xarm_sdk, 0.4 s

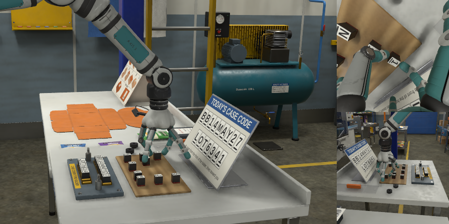R 716 23 27, 1 0 -100, 93 -38 0, 94, tips 0 -25 147, 111 -36 130, 13 18 146, -69 95 129, -111 -36 130. Base. Camera 178 -1453 563, 35 90 -25, 93 -35 2
arm.set_servo_cartesian([715.9, 22.6, 27.3, 179.7, -0.4, 67.9])
arm.set_gripper_position(506)
arm.move_thumb(0.0, -24.5, 146.7)
arm.move_index(110.9, -36.0, 129.7)
arm.move_middle(13.4, 18.5, 146.3)
arm.move_ring(-69.2, 95.2, 129.4)
arm.move_little(-110.9, -36.0, 129.7)
base.move(0.0, 0.0, 0.0)

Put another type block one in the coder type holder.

arm.set_servo_cartesian([716.2, 22.5, 27.6, 179.8, -0.4, 67.9])
arm.set_gripper_position(461)
arm.move_thumb(0.0, -18.5, 146.7)
arm.move_index(112.3, -37.0, 129.1)
arm.move_middle(9.4, 13.5, 147.3)
arm.move_ring(-69.1, 94.8, 129.3)
arm.move_little(-112.3, -37.0, 129.1)
